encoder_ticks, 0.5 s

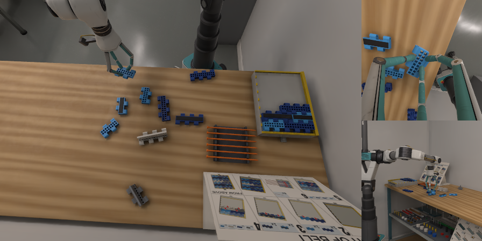R joints 80 140 -92 114 -85 76 29, 89 -610 72, 1 -1 -100, -55 83 -2, 24, tips 0 -24 199, 13 8 199, -13 8 199. Torso joints 345. Base. Camera 610 -684 682, -27 20 -94, 60 80 0
2953,3646,1005,3343,1076,2913,2379,24,0,-24,199,13,8,199,-13,8,199,345,0,0,2048

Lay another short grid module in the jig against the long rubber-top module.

2914,3489,1110,3437,1078,2955,2602,9,0,-13,196,-2,-1,193,2,-2,193,345,0,0,2048
